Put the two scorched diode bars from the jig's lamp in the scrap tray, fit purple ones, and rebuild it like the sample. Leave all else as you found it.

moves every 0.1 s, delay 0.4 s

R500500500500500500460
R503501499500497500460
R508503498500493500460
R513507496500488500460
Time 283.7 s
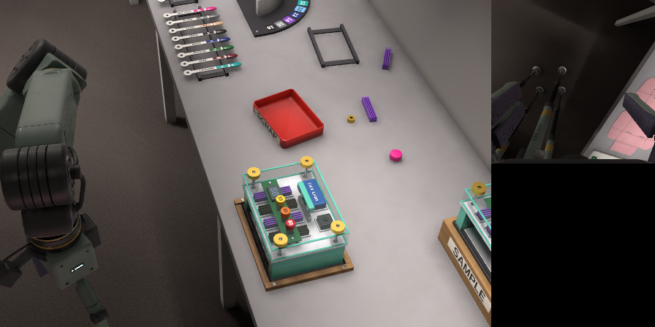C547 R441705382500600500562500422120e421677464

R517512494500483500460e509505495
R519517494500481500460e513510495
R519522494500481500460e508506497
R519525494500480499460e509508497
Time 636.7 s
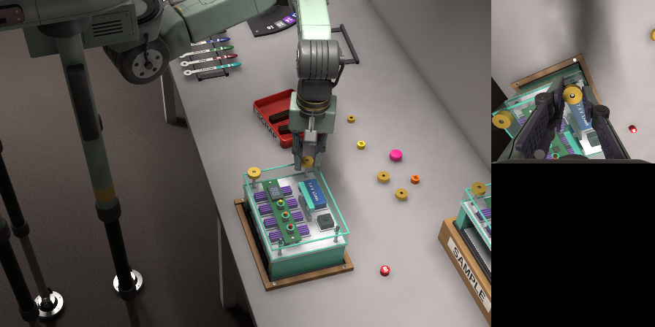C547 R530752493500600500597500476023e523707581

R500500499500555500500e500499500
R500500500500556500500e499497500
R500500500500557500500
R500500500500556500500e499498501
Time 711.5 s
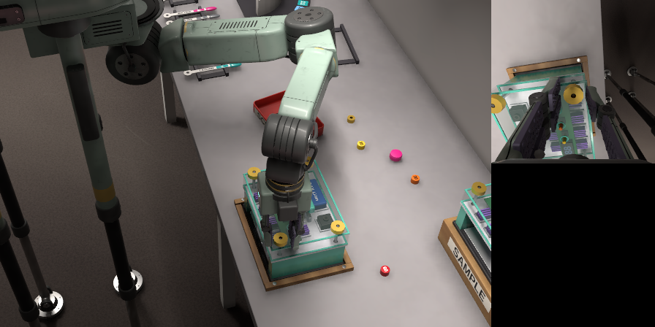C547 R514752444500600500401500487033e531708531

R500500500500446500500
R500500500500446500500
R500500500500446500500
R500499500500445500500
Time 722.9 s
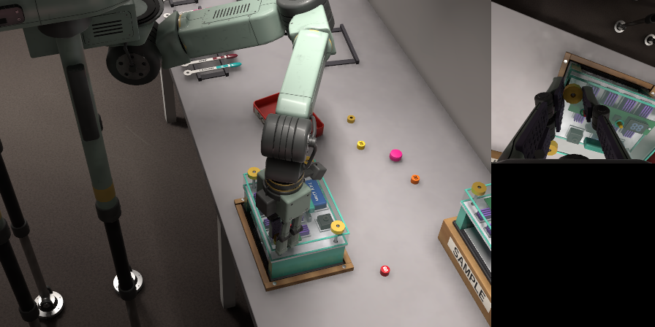C547 R514752444500600500445500584023e527695534

R500500500501553500500
R500500500501553500500
R500500501500551500500
R500500501500552500500
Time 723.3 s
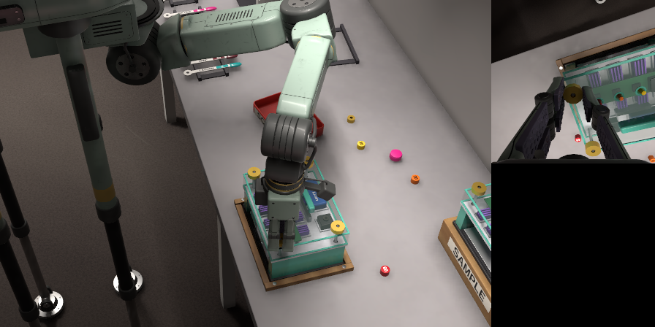C547 R514752444500600500514500599023e529701533

R500500500501552500500e500501499
R501500500500552500500e499496499
R501500500500551500500
R501500500500552500500
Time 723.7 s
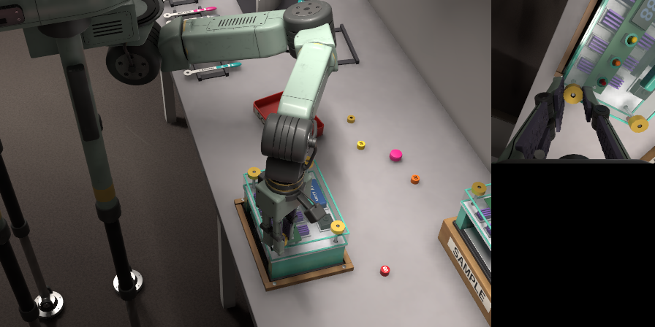C547 R514752444500600499579500561023e530705532

R501500500500553500500e500499500
R501500500500552500500e499494501
R501500500500551500500
R500500500500552500500
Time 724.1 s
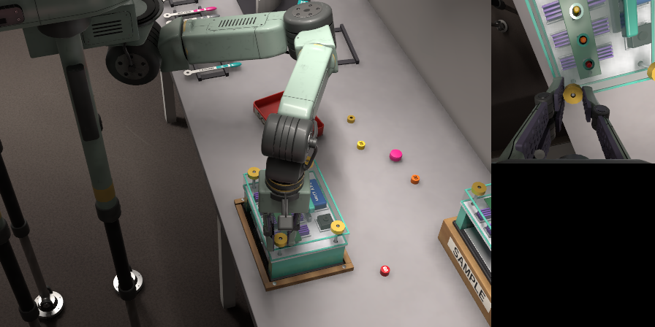C547 R514752444500600500599500489023e530706532

R500500499500551500500e499497499
R500500499500552500500
R500500500500552500500e500500500
R500500500500552500500
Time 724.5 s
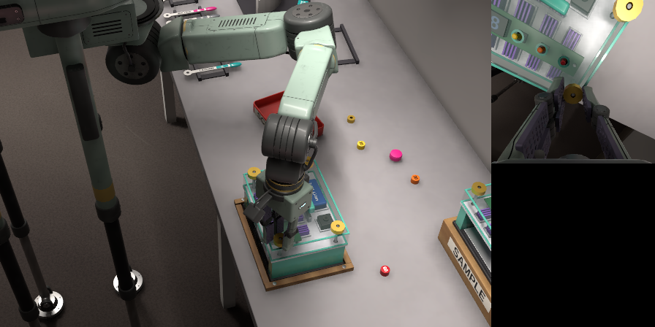C547 R514752444500600500563500422023e530706532

R500500500500551500500e499496499
R500500499500552500500e499495501
R500500500500553500500
R500500500500552500500
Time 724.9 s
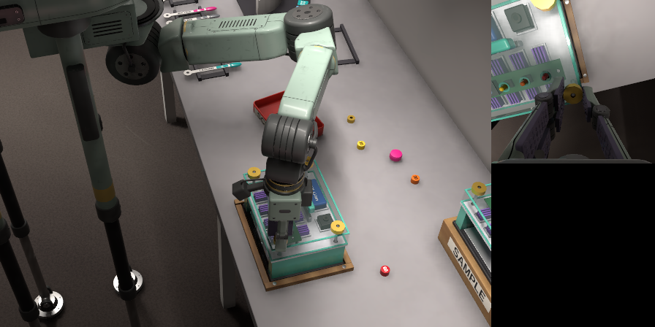C547 R514752444500600500490500400023e530706532

R499500500500551500500
R499500500500552500500
R499500500500541500500
R499500500500521500500
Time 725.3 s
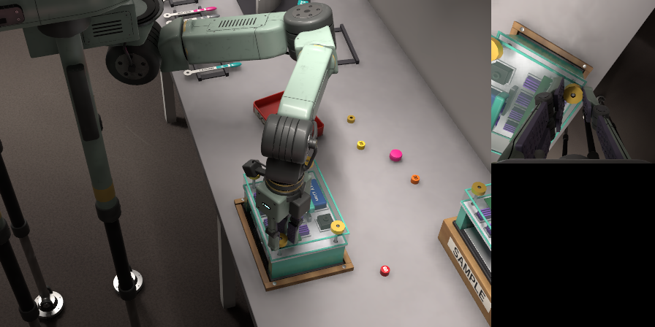C547 R514752444500600500424500435023e530706532

hold
hold
R499500500500500500510
hold
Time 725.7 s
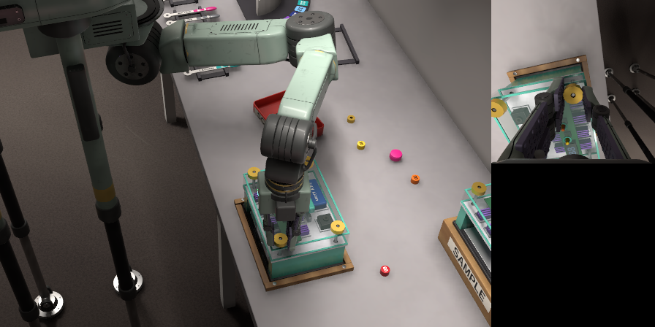C547 R514753444500600500400500500023e531710531

hold
R500500500500499500500
R501500500500495500500
R501500500500477500500
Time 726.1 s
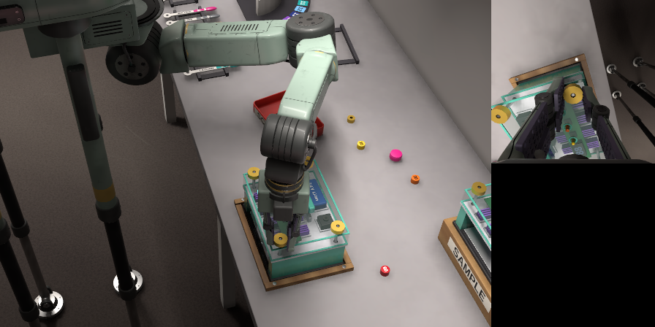C547 R514753444500600500400500506024e531710531

R500500500500457500500
R500500500500446500500
R500500500500444500500
R501500499500445500500
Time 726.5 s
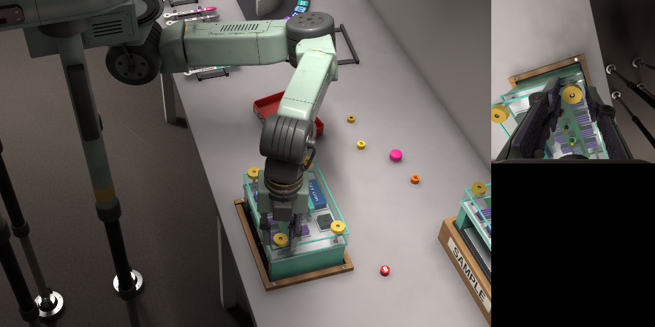C547 R514753444500600500400500503033e531710531

R500500499500445500500
R500500500499444500500
R500500501499445500500
R501500500500445500500
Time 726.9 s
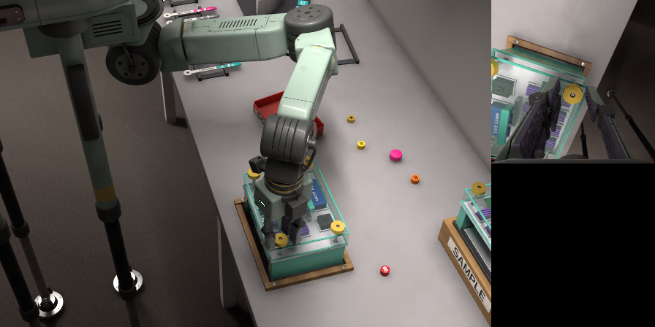C547 R514753444500600500423500436033e530706532

R501500500500445500500
R500499500500445500500
R500500500500445500500
R500500500500444500500e497490501
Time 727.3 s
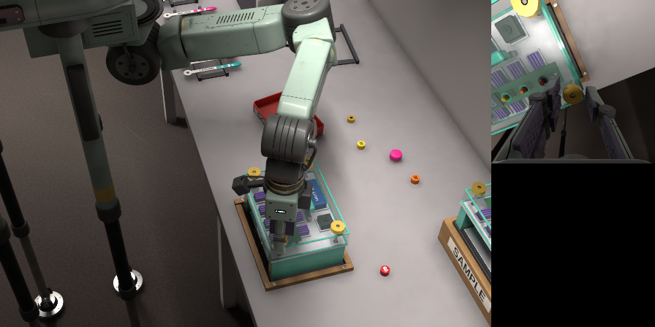C547 R514753444500600500494500400033e529701533

R500500500500444500500e501502501
R500500501500444500500
R501500500500444500500e500500501
R500499500500444500500e501502502
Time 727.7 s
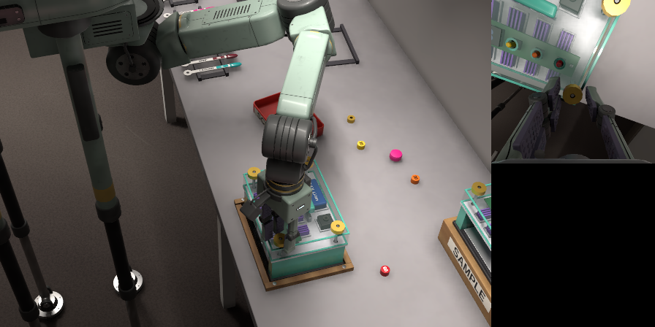C547 R514753444500600500569500427033e527695533

R500500500500446500500
R500501501500446499500e500500501
R500500500500445500500e501502501
R500500500500445500500e499497501
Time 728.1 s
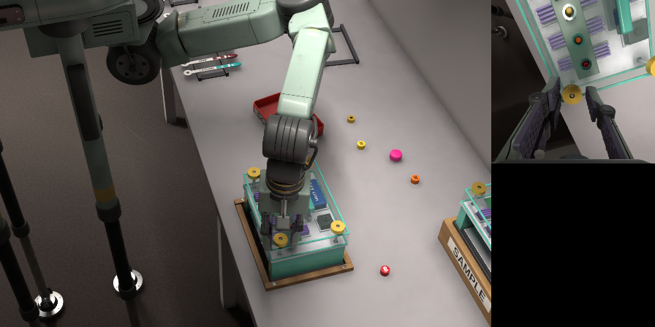C547 R514752444500600500600500502033e527694534

R500500500500444500500e500501500
R499500500500444500500
R500500500500444500500e502505500
R500499500500445500500e502504500
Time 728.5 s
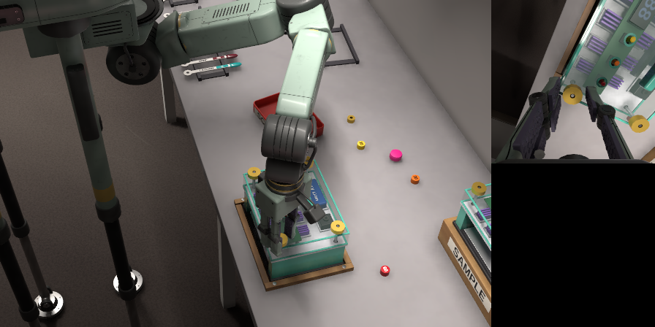C547 R514753444500600500567500574033e527695534

R499500500500445500500
R500500500500444500500
R500500500500448500500
R500500500500467500500
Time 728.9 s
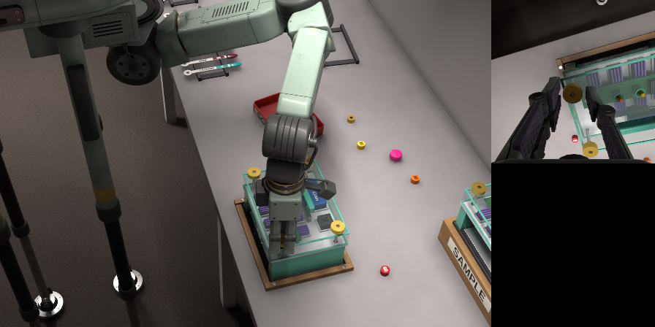C547 R514752444500600500490500600033e527694534

R500500500500487500500
hold
R500500500500500500484
R500500500
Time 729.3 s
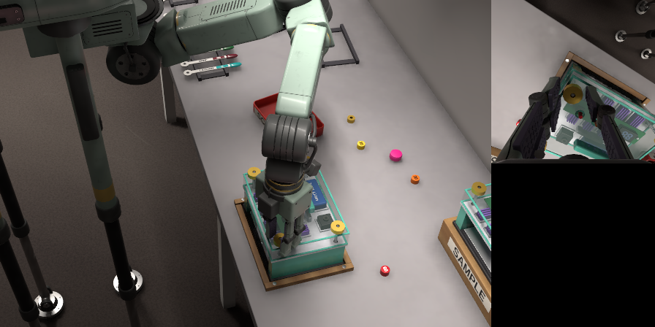C547 R514753444500600500423500563033e525690534

hold
hold
hold
hold
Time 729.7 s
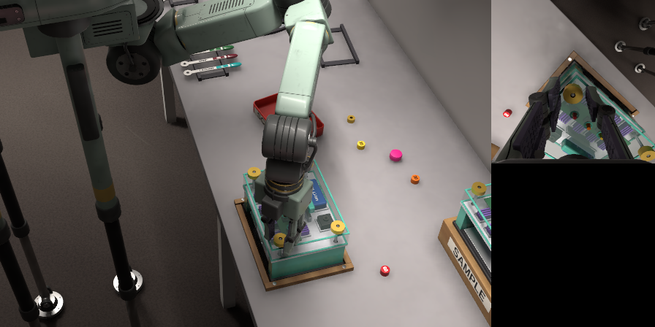C547 R514753444500600500416500554032e525689534

hold
R501500500500500500490
R501500500500504500500
R501500500500523500500
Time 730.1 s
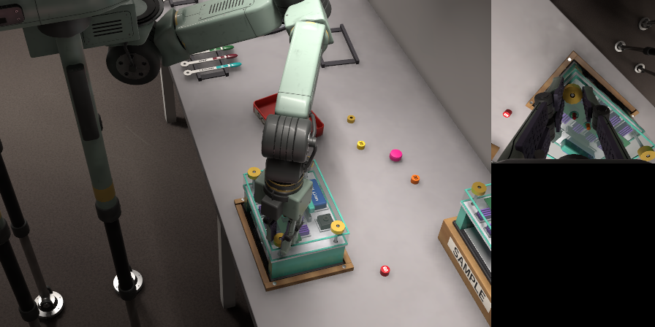C547 R514753444500600500416500554024e525689534

R501500500500544500500e506516499
R501500500500553500500
R501500500500556500500
R501500500500555500500
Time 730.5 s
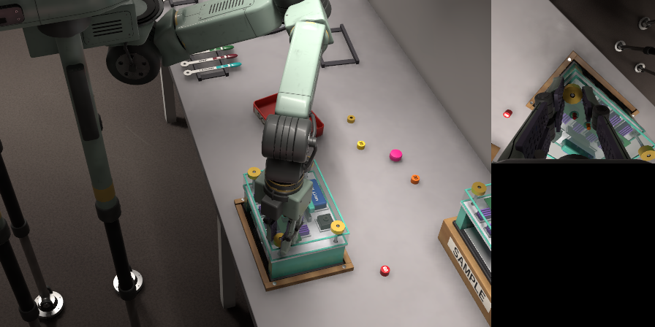C547 R514753444500600500417500556023e525689534

R501500500500555500500
R501500500500555500500
R501500500500556500500e505517498
R501500500500555500500
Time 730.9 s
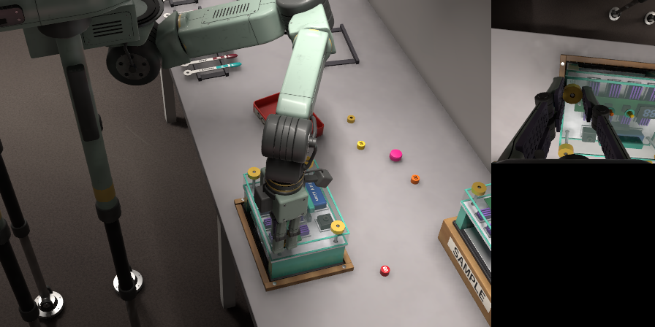C547 R514753444500600500474500597023e527695534

R501500500500555500500
R500500500500555500500
R500500500500556500500
R500500500500557500500
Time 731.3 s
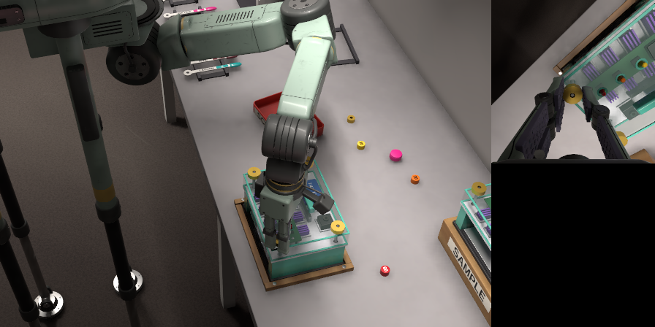C547 R514753444500600500553500585023e529702533

R500500500500556500500e499496500
R500500500500556500500
R500500500500556500500
R500500500500556500500
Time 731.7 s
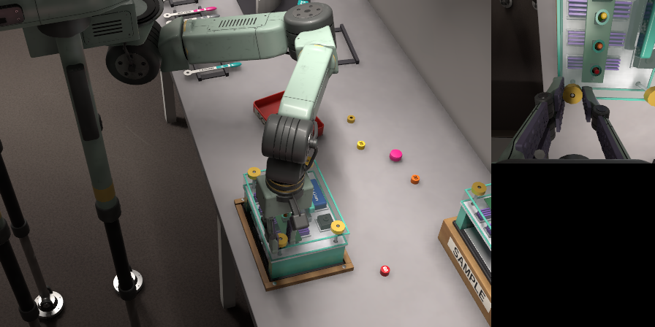C547 R514753444500600500598500519023e530706532

R500500500500556500500e499495501
R500500500500556500500
R500500500500555500500
R500500500500556500500e500499500
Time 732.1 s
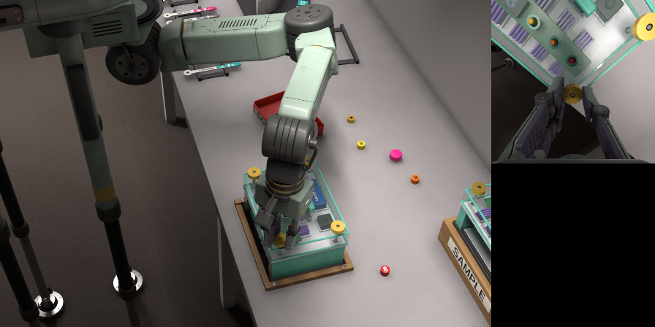C547 R514753444500600500581500441023e530707532

R500500500500557500500e499494501
R500500500500555500500
R501500500500555500500
R500500500500556500500e500500500
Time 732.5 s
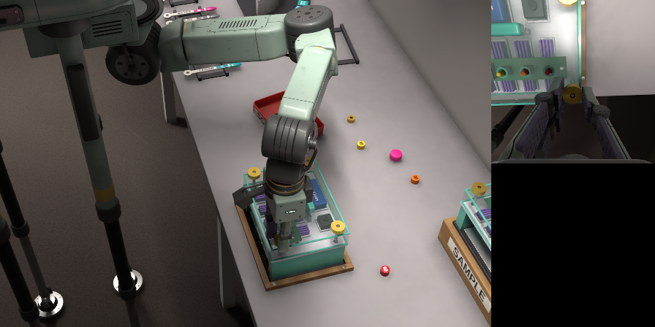C547 R514753444500600500513500401023e530708532

R501500500500556500500e499493502
R501500500500555500500
R501500500500553500500
R500500499500534500500
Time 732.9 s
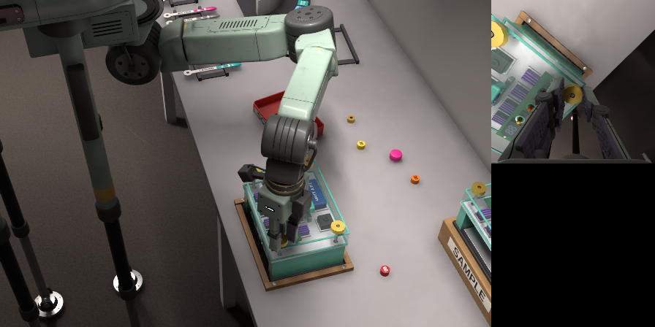C547 R514753444500600500435500424023e531708531

R500500499
R500500499499504500500
hold
hold
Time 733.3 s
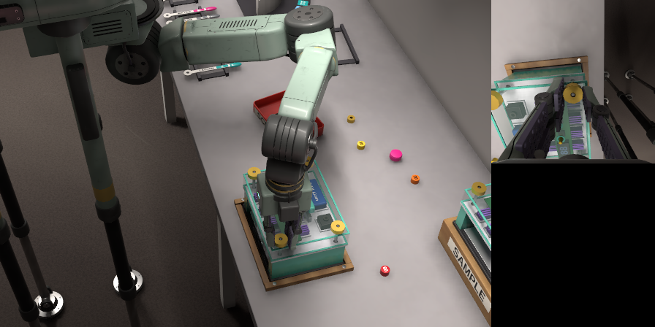C547 R514753445500600501400500492023e531708532

hold
hold
hold
R500500499500501500510
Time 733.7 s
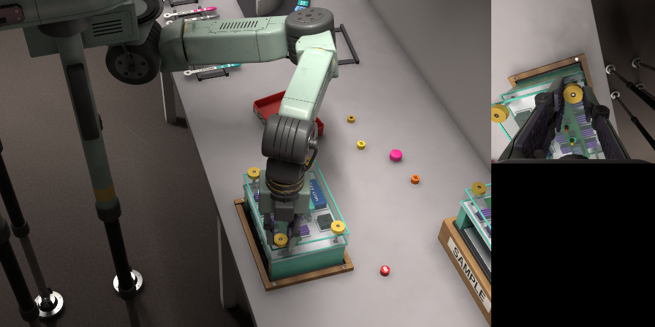C547 R514753445500600500400500503023e531708532

hold
hold
hold
R499500500500489500500
R500500500500469500500
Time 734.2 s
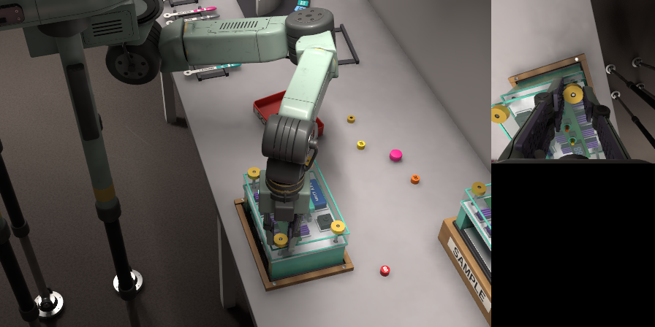C547 R514753444500600500400500504027e531708531

R500500500500455500500
R500500500500451500500
R500500500500450500500
R500500500500451500500
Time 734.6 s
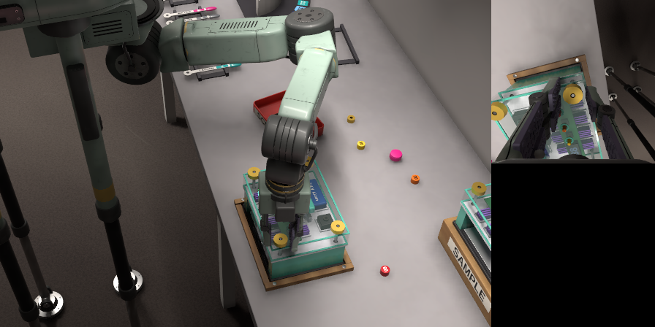C547 R514753444500600500400500492033e531708531

R500500500500451500500
R500500499500450500500
R501500500500449500500
R501500500500450500500
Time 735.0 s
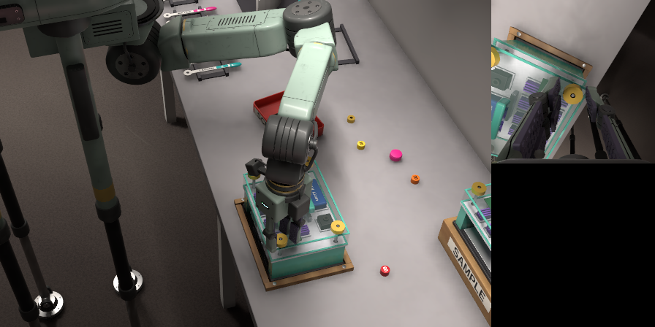C547 R514753444500600500431500428033e530704532

R500500500500451500500
R500500500500450500500
R500495500500462500500
R500489500500481500500
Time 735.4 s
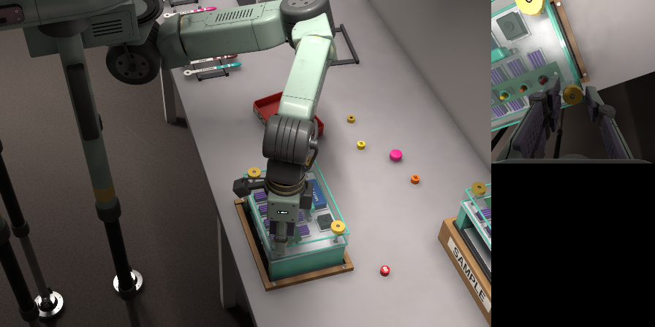C547 R514753444500600500498500400033e529699533

R502482500500494500497
R505478500500498500500e500501499
R516480501500494500500e502506500
R529490501500489500500e502505502
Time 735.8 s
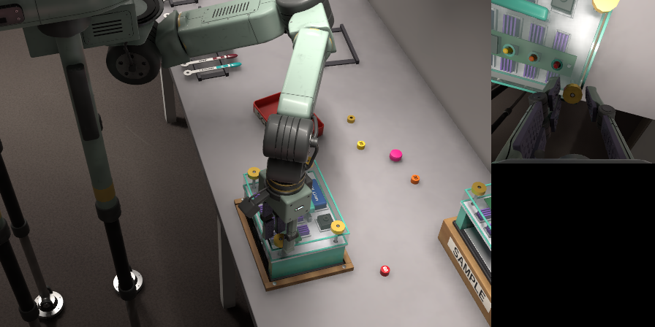C547 R514752444500600500556500417033e527694534

R539497501500485500500
R545500501500482500500
R548501501500481499500
R548501502500481499500
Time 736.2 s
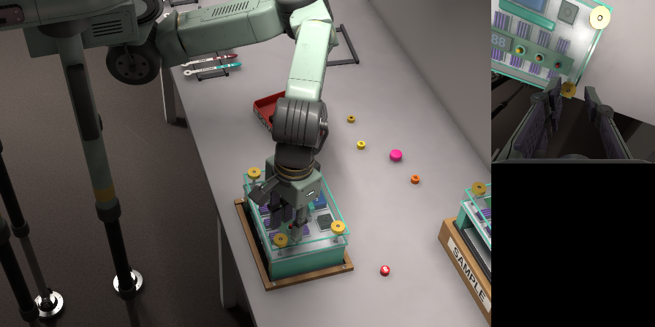C547 R519743444500600500562500422030e527693534

R547504501500481499500
R546511501500481500500
R544521501500483499500
R541533501500484499500
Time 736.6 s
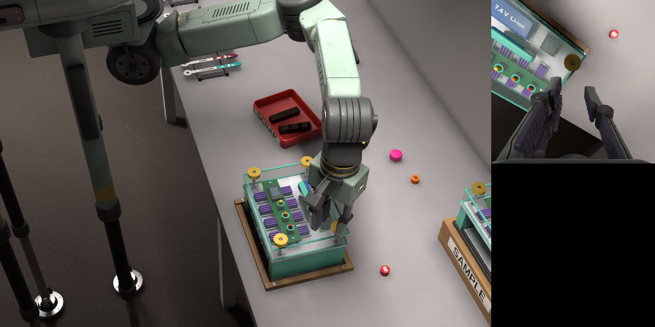C547 R538743445500600500581500441030e527694534

R531542501500488499500
R520546500500492499500
R510540500499496499500
R504529500
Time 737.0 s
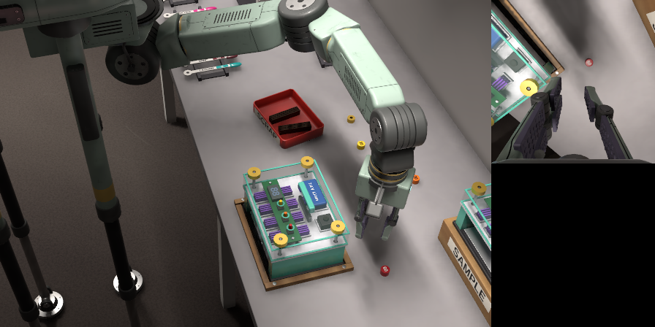C547 R558750446499600500594501465030e528698531

R500516500
hold
hold
hold
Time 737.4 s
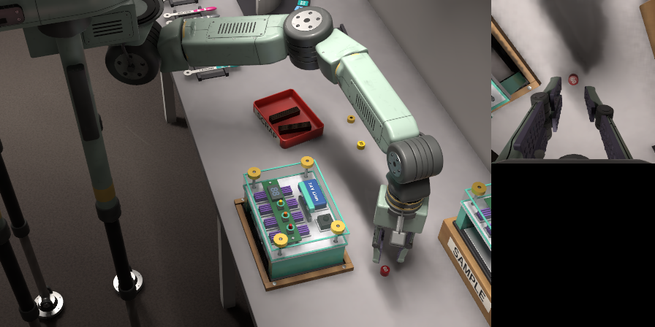C547 R565767446499600500597500475030e530707529

R500506500
R500513499
R500518500
R500518500
R500515500
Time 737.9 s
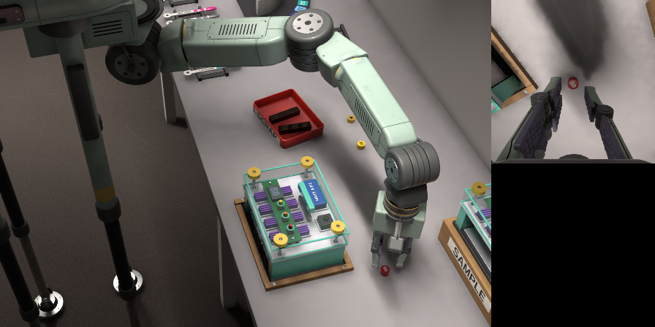C547 R565770446500600500597500475030e530709529

R500509500
R500504500
hold
hold
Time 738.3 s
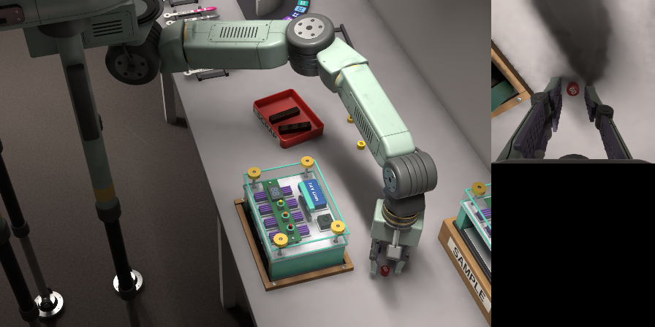C547 R565776446500600500597500475030e531712529

R500499500500500500480
hold
R500500500
hold
hold
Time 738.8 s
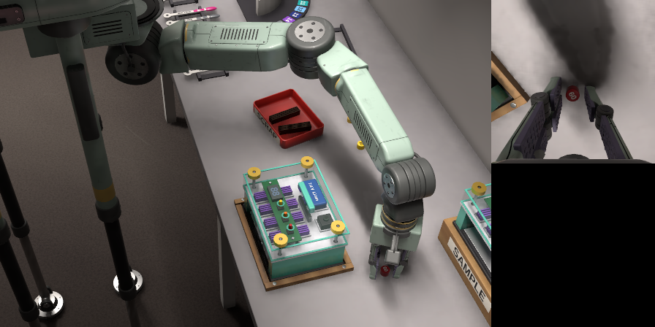C547 R565779446500600500597500475030e531713529

hold
hold
R500500500500500500490
hold
